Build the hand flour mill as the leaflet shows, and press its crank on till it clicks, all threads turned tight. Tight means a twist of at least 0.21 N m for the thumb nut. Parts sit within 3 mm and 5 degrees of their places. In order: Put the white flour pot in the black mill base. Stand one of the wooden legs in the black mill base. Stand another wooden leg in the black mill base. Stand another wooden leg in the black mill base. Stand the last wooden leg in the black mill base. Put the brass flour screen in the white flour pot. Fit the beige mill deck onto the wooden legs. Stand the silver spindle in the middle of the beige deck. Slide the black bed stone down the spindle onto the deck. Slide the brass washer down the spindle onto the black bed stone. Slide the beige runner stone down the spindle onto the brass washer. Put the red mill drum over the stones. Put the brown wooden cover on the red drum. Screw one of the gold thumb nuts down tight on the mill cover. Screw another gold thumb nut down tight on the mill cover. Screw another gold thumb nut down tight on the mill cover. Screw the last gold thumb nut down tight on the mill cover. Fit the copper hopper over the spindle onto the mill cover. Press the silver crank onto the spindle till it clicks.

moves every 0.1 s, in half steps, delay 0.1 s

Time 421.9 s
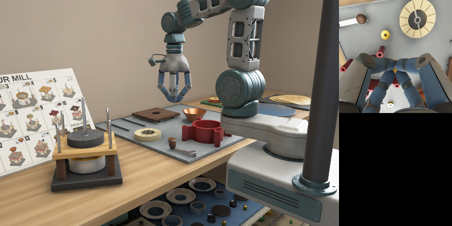C515 R500559524500600501514499599009t500486657i513500656m500513657r485500657e550475475

R429472423
R431472423
R431470421
R431470421
R429470423
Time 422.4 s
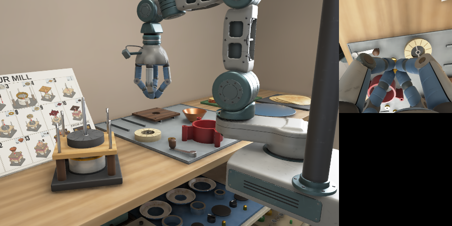C515 R481551502500600501514499599009t500486657i513500656m500513656r485500657e544475469

R429470423
R431472423
R431472423
R431470423
R429470423
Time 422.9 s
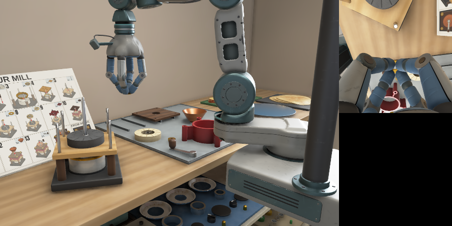C515 R462543481500600500514500599009t500486657i513500656m500513656r485500657e532476463

R429472423
R431472423
R435476427
R442482436
R461502457
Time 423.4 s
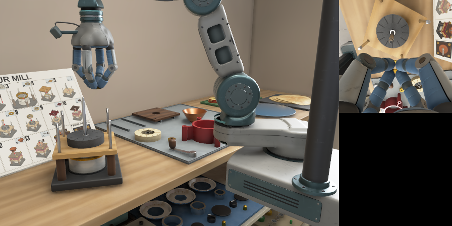C515 R444535460500600500514500599009t500486657i513500656m500513656r485500657e515481456

R479522478
R492520493
hold
R500500500
hold
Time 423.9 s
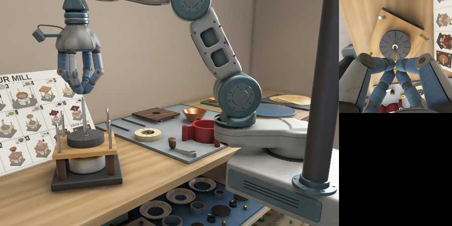C515 R438537454500600500514500599009t500486657i513500656m500513656r485500657e509483454

hold
R500504500
R500510500
R500512502
R502512502
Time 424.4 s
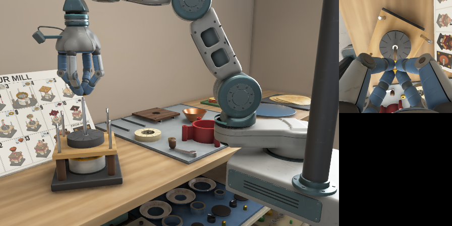C515 R438539454500600500514500599009t500486657i513500656m500513656r485500657e509483454

R502512500
R500510500
R500510500
R500512500
R500512500
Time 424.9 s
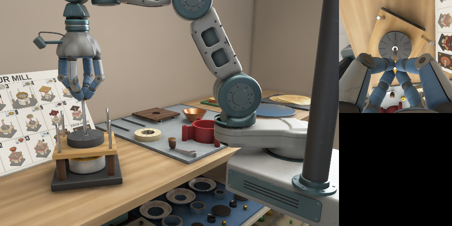C515 R438542454500600500514500599009t500486657i513500656m500513656r485500657e510483453

R500510500
R500508500
hold
R502502500
hold
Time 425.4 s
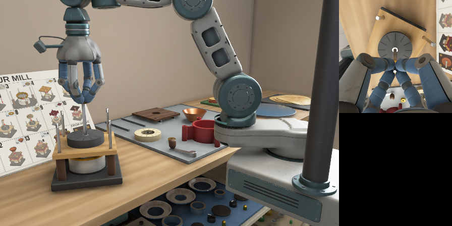C515 R438544454500600500514500599009t500486657i513500656m500513656r485500657e510483453

hold
R500520500
R500542500
R500554502
R500558502
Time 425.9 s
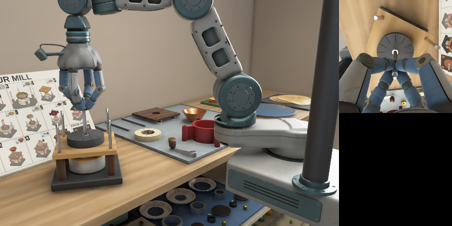C515 R438550454500600500514500599009t500486657i513500656m500513657r485500657e510483453

R500558500
R500556500
R500548500
R502536500
R502520500
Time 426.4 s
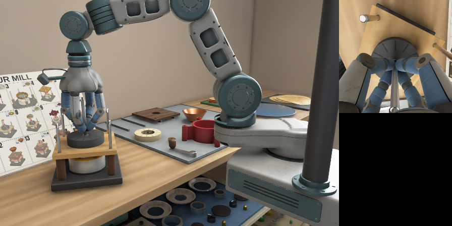C515 R438564454500600500514500599009t500486657i513500656m500513657r485500657e509484453

hold
R500500500
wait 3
Rm500495497r506500497
Rt500499499i500500499m500499498r502500498
Rt500493500i507500500m500507500r494500500
Rt500489501i513500501m500512501r489500501
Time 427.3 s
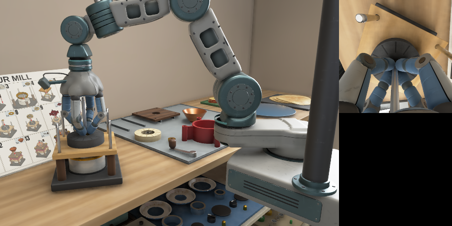C515 R438566454500600500514500599009t500485657i513500656m500514656r485500656e508484453

Rt500490502i512500502m500512502r489500502
Rt500494501
hold
hold
Rm500501500r499500500
hold
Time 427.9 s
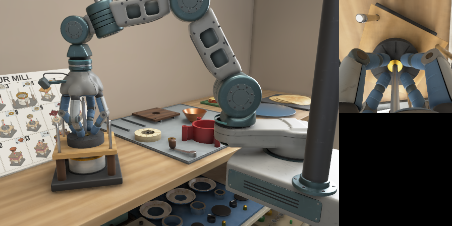C515 R438566454500600500514500599034t500474658i526500658m500526658r474500658e508484453

hold
R500474500
R500446500
R502418500
R502402502
R503394508
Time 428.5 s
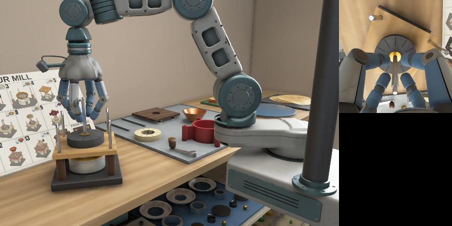C515 R438553454499600500514500599034t500474658i526500658m500526658r474500658e510483453

R511396519t500494500i506500500m500505500r495500500
R525424546500498498500t500483500i518500500m500517500r483500500
R539462575500496498500t500472500i529500500m500528500r472500500
R548506590t500466500i535500500m500535500r465500500
R550538590500498500500
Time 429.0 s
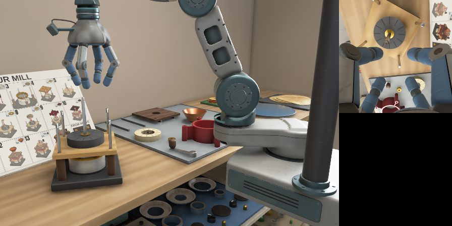C515 R444534466500600500512500599074t500452658i546500658m500545658r455500658e514481458

R548552586500496500500
R546556585
R546556587500498498500
R546556585500498498500
R546558585500496500500
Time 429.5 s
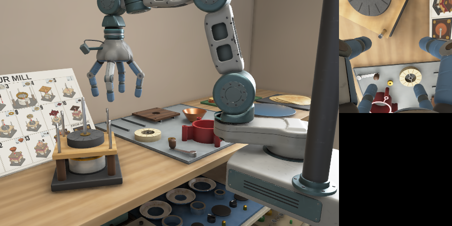C515 R457548489500600500509500600114t500434658i566500658m500566658r434500658e525478467

R546558585
R546556585500498500500
R546556583502498500500
R546556583502496500500
R544558581
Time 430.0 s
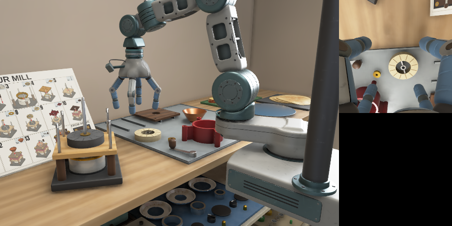C515 R469564512500600500506500600114t500434658i566500658m500566658r434500658e529478477

R537568569500498500500
R528574552
R516564529
R507548511
R502524502
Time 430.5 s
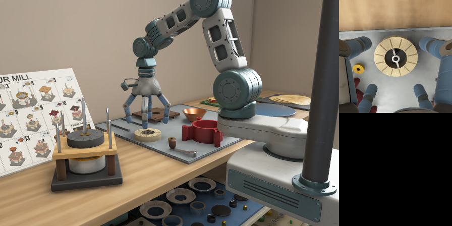C515 R477581526500600500505500600114t500434658i566500658m500566658r434500658e527480488

R500508500
hold
hold
R500520500
R500540500
R500548500
